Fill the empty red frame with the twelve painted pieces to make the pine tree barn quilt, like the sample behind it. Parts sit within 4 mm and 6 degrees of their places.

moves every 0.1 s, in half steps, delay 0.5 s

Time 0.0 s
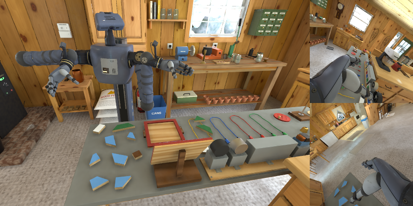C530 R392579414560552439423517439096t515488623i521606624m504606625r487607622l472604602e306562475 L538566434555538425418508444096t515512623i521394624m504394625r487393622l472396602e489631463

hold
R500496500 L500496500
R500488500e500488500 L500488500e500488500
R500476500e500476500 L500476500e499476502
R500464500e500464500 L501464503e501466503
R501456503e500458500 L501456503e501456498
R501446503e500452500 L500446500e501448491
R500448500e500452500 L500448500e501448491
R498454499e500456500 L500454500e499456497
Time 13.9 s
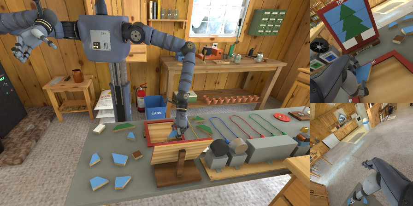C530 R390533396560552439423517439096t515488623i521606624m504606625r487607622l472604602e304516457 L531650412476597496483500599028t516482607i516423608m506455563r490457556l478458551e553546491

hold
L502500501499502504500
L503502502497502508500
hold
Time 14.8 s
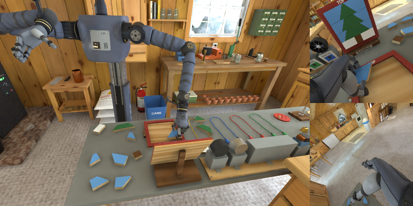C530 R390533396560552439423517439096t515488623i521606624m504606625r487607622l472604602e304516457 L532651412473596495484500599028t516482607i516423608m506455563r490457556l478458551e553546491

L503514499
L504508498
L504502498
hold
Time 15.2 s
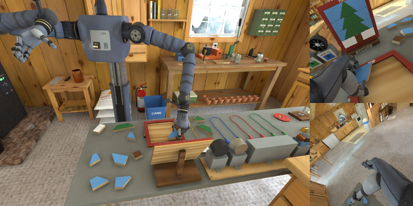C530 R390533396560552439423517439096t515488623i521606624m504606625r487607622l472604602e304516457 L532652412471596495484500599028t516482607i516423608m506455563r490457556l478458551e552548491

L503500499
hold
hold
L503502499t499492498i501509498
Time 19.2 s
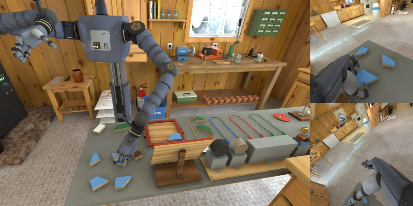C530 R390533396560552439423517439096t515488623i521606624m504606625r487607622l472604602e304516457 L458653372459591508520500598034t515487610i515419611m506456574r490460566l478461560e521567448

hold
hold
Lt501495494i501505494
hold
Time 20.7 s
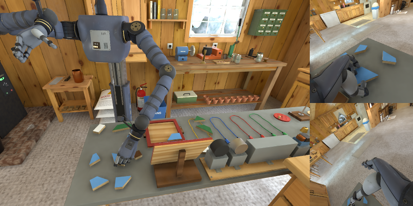C530 R390533396560552439423517439096t515488623i521606624m504606625r487607622l472604602e304516457 L458657373459591508520500598027t516482607i516423608m506456572r490460564l479461558e519570448

L518490560502546501500i501510497m500500498r500499498l500499498
L524494576500562500500t500490497m500500497r500499498
L532498593499578502500t500489497i502511496r499499498l500500498
L539498597499586502500m500499498r499499498
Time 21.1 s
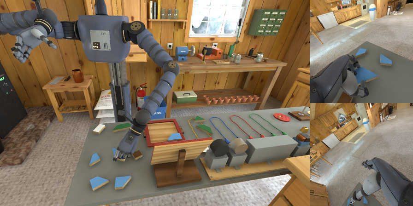C530 R390533395560552439423517438096t515488623i521606624m504606625r487607622l472604602e304516457 L458650374459591510524500597027t516482607i516423608m506456569r490460562l479460556e525565449

L542498590500588500500m500499498r500499498l500499498
L542500578501590498500
L544502565503590499500
L546502550503590499500
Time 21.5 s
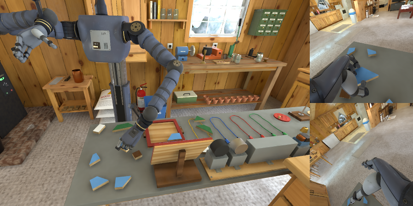C530 R390533396560552439423517438096t515488623i521606624m504606625r487607622l472604602e304516457 L463646389466591525559499581027t517482607i516424608m506456566r490458559l478459553e530566456

L548502536501588498500e466496456
L551500521501588498500e461492453
L555500507501588498500e457492453
L558500495499590497500e455488451
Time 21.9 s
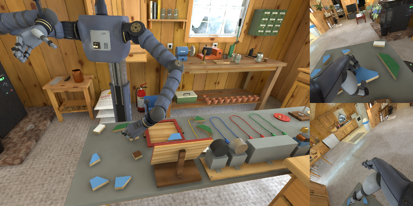C530 R390533396560552439423517439096t515488623i521606624m504606625r487607622l472604602e304516457 L473646409487591539595501531028t517482607i516423608m506455564r490457557l478458551e531567458

L560502485499590497500e456488457
L563500474499588497500e459488461
L564502468499586497500e466490468
L557510468499574497500
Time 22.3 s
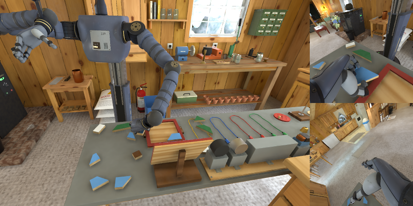C530 R390533396560552439423517439096t515488623i521606624m504606625r487607622l472604602e304516457 L484646417513591540595501468028t517482607i516423608m506455563r490457557l478458551e525566450

L544518474499558497500
L526518482498534496500
L510514492497514498500
L504508498498504499500
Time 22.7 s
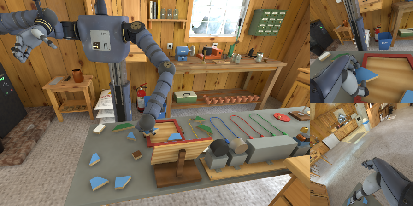C530 R390533396560552439423517439096t515488623i521606624m504606625r487607622l472604602e304516457 L495646415531591527563501422028t517482607i516423608m506455563r490457557l478458551e516564442

L500502500
hold
hold
hold
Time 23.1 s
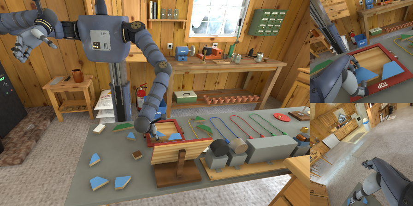C530 R390533396560552439423517439096t515488623i521606624m504606625r487607622l472604602e304516457 L506649408541591508518501402028t517482607i516423608m506455563r490457557l478458551e512564438

L499502497501500498500
L501504496504502498500
L499510497504502498500
L500514500
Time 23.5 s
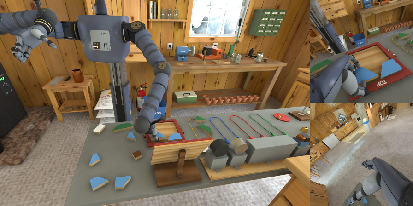C530 R390533396560552439423517439096t515488623i521606624m504606625r487607622l472604602e304516457 L506650408541591507516500401028t517482607i516423608m506455563r490457557l478458551e511564438

L500518500
L500518500
L498514499
L497508498
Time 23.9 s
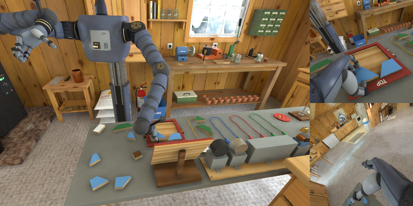C530 R390533396560552439423517439096t515488623i521606624m504606625r487607622l472604602e304516457 L506651408542590508516502401028t517482607i516423608m506455563r490457557l478458551e509565438

L498504496
hold
L498500499
hold
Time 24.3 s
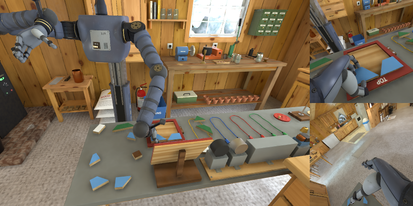C530 R390533396560552439423517439096t515488623i521606624m504606625r487607622l472604602e304516457 L506655408542590509516502401028t517482607i516423608m506455563r490457557l478458551e506567437

hold
hold
hold
hold
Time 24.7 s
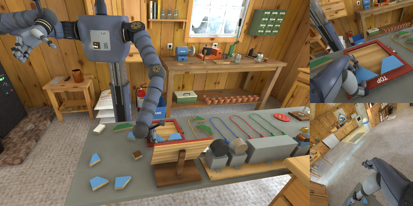C530 R390533396560552439423517438096t515488623i521606624m504606625r487607622l472604602e304516457 L506655407543590509516502401028t517482607i516423608m506455563r490457557l478458551e504568437

Lt500495499i501506499
Lt500500499i500501500
Lt500502500i500498500
L500498500t499503501i499497501
L498490499t499504503i499496503
L494478501500498500500t499504503m500501504r500501502l500500502
L468464508500488500500t499502502m500500506r500503504l501502505
L439456517500476500500m500500506r500501503l501503505
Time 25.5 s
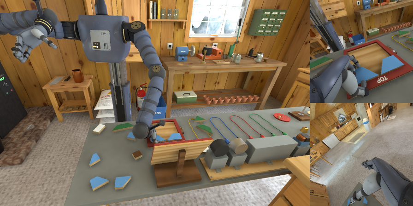C530 R390533396560552439423517438096t515488623i521606624m504606625r487607622l472604602e304516457 L506655407542590509516502401028t517482607i517423608m506455563r490457557l478458551e504568437

L404466523499466502500m500500506r500503504l501502505e507492497
L380482529499456502500m500501505r500502503l500500503
L367492532499452502500r500502503l500500502
L367498535499450502500r500500502l500500502
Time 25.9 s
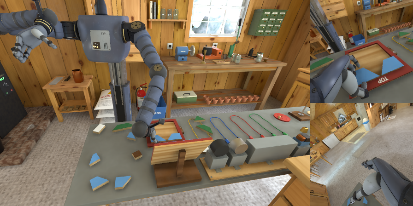C530 R390533395560552439423517439096t515488623i521606624m504606625r487607622l472604602e304516457 L505652407542590509517502401034t516486610i516419611m506456566r490458558l478458552e506567437

L368500533499450502500
L367502535499450502500r500499501e481522507
L367502535499450502500r500499501e483520508
L365502534498450503500r500499501e483524511
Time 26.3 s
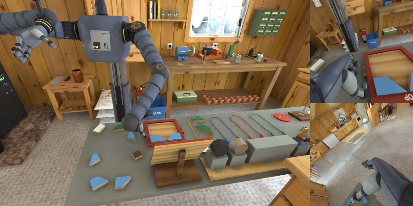C530 R390533396560552439423517439096t515488623i521606624m504606625r487607622l472604602e304516457 L483646413538591519543501409034t515487610i516419611m506456573r490461563l479460558e507566437

L367504535496450502500r500499502e482528512
L370510534497452501500
L384524531497456501500
L401536526496464502500
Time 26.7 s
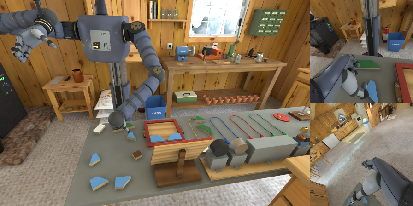C530 R390533396560552439423517439096t515488623i521606624m504606625r487607622l472604602e304516457 L455646420529591530572500430034t515487610i516419611m506457574r490460564l478461559e504571438

L439534517499478502500
L474524507499490502500
hold
hold
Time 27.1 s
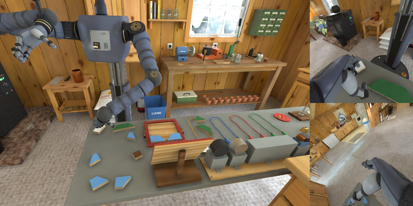C530 R390533396560552439423517438096t515488623i521606624m504606625r487607622l472604602e304516457 L426647427517592537591500459034t515487610i516419611m506457574r490459566l479461559e499576441

hold
hold
hold
L500510500
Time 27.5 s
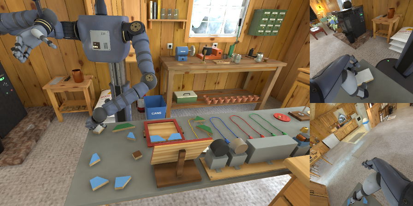C530 R389533396560552439423517439096t515488623i521606624m504606625r487607622l472604602e304516457 L415653430511592538596500472034t515487610i516419611m506457574r490459566l479461559e493581443

L500518500
L500520500
L500518500
hold
hold
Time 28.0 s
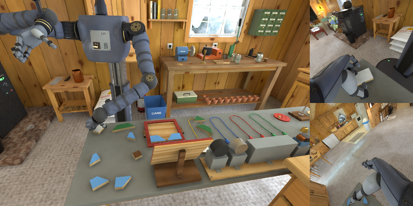C530 R390533396560552439423517438096t515488623i521606624m504606625r487607622l472604602e304516457 L415653430511592537596500472034t515487610i516419611m506457574r490459566l479461559e493582443

L500500500
hold
Lt501496496i501504496
Lt502489496i502512496
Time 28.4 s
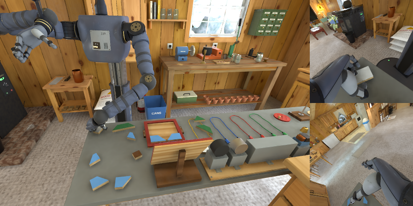C530 R390533396560552439423517439096t515488623i521606624m504606625r487607622l472604602e304516457 L415657430511592538596500472034t515487610i516419611m506457574r490459566l479461559e491583444

Lt500495500i500506499r500500499
Lt500500499i500500499
Lt500498499i500503500
Lt500496499i500503499
Lt500493498i502512496m500500499r500500499l500500499
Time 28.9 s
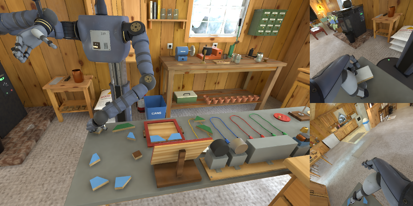C530 R390533396560552439423517439096t515488623i521606624m504606625r487607622l472604602e304516457 L415658430511592537596500472030t516484608i516422609m506457574r490459566l479461559e491583444

Lt500492497i502513495m500500497r500500497l500500497
L500498500t501491497i503514495
L500490500t501487496i502514495m500500497r500500497l501499497
L502480501500498500500t501489496i502512496m500500497r499500497l501499498
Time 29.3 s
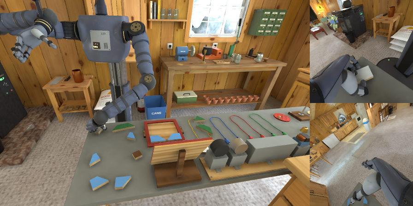C530 R390533396560552439423517439096t515488623i521606624m504606625r487607622l472604602e304516457 L415658430511592537596500472022t516479607i517428608m506457574r490459566l479461559e491583444

L507462500500494500500t500493497i501508498m500500497l501499498e530482494
L519448500500486500500t500494498i501507498m500500497r500500497l500500498
L553454504500466500500t500496498m500500497l500500498
L586472511500444500500t500495498m500500497r500499497l500500498
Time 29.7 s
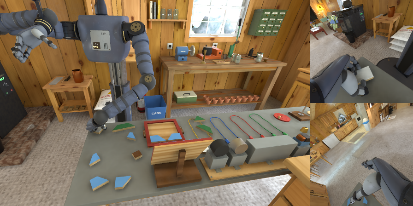C530 R390533396560552439423517439096t515488623i521606624m504606625r487607622l472604602e304516457 L415657430511592537596500472021t517480607i518431607m506457571r491459563l478461557e491583444

L613486514502428501500t500496498i501506498m500500497l500499498
L625494517502420501500t499496498m500499498
L628500517500416500500i501507498m500499498r500499499l500499499e632436601
L622502518500418500500t499495498i501507497r500499499e610422594
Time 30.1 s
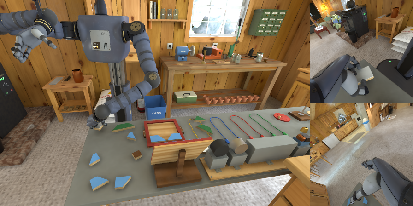C530 R389533395560552439423517438096t515488623i521606624m504606625r487607622l472604602e304516457 L418649430508592538598500480021t517479607i517430608m506456567r490459560l479460554e498580444

L610500515500426500500i501508497
L598500512500434500500t500494498r500499499
L583500512500442500500t500493497i501509496
L566500510500454500500t500494497
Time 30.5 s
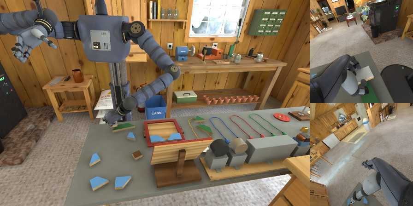C530 R390533396560552439423517438096t515488623i521606624m504606625r487607622l472604602e304516457 L441646433487592537594500533021t517479607i517430608m506456564r490459557l478459552e527573460

L552500508502464501500
L546500506502468501500t499496498i501507497
L545500508500468500500t499498498i501505498
L547502509500466500500m500500501r500500501l501500501
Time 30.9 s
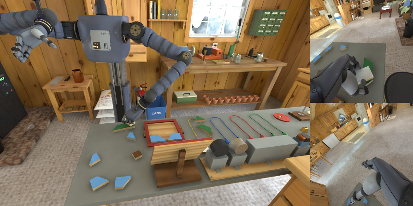C530 R390533396560552439423517438096t515488623i521606624m504606625r487607622l472604602e304516457 L463646436471592525565500576022t517479607i517430609m506455563r490457556l478458551e546558477

L551502510500464500500t500497498i501506498m500500502
L555502507501462498500t500496498i501507497m500500501
L559502508501460498500t500494498i501509497l500500499
L559502508498460499500t500493498i502510496m500500499r499500499
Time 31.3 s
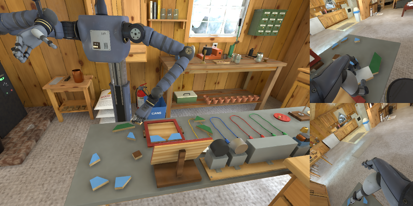C530 R390533396560552439423517438096t515488623i521606624m504606625r487607622l472604602e304516457 L474646437464592517542500591022t517479607i517430608m506455563r490457556l478458551e551553488

L561510509498458499500i502511496
L563520510501456498500t500492497e461534589
L547520509501468498500t499493497i501510496e466530559
L519516503500486500500e481518528
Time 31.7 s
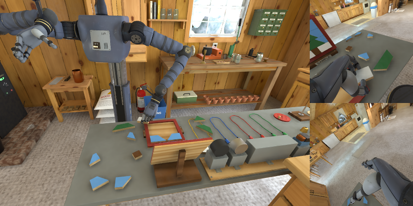C530 R390533396560552439423517438096t515488623i521606624m504606625r487607622l472604602e304516457 L485646438461592507517500599022t517479607i517430608m506455564r490457557l479458552e551554505

L503510499t499495498i501508497m500499499e493510507
Lt499497498i501506497e497504501
Lt500498498i501505498m500500501l500500501
Lm500501502r500500501
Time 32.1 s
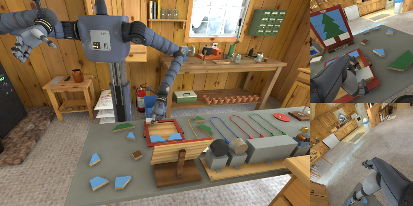C530 R390533396560552439423517438096t515488623i521606624m504606625r487607622l472604602e304516457 L497648440461592496490500599022t517479607i517430608m506455563r490457556l478458551e545560525

Ll501501501
Li501506498l501501501
L500500500t499497499
hold
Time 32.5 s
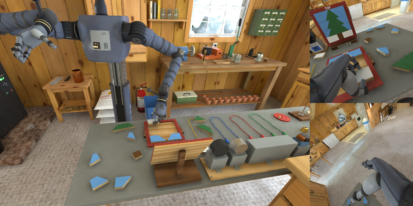C530 R390533395560552439423517439096t515488623i521606624m504606625r487607622l472604602e304516457 L499650440461592494484500599022t517479607i517430608m506455563r490457556l478458551e542562528

hold
L502500501497500501500
L502500501493500503500
L502502501493500503500
L500502500495500504500
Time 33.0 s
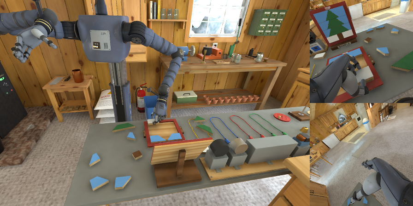C530 R390533396560552439423517438096t515488623i521606624m504606625r487607622l472604602e304516457 L499650440461592494484500599022t517479607i517430608m506456565r490457557l478459552e542562528

L500508500
L500514500
L500518500
L500518500t500498499
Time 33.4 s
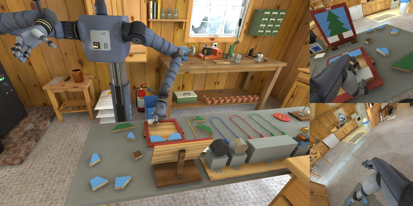C530 R390533396560552439423517438096t515488623i521606624m504606625r487607622l472604602e304516457 L499650440461592493484501599021t517479607i517430608m506456565r490457557l478459552e542562529

L500514500
L498508503m500500501
L496504502
hold
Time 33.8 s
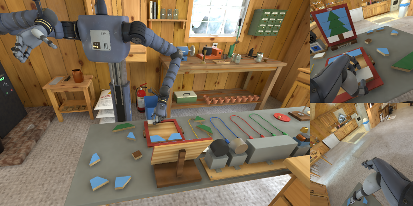C530 R390533396560552439423517439096t515488623i521606624m504606625r487607622l472604602e304516457 L500652440459591490484504599021t517479607i517430608m506456565r490457558l478459552e541564529

L499500502
hold
L499500502
hold
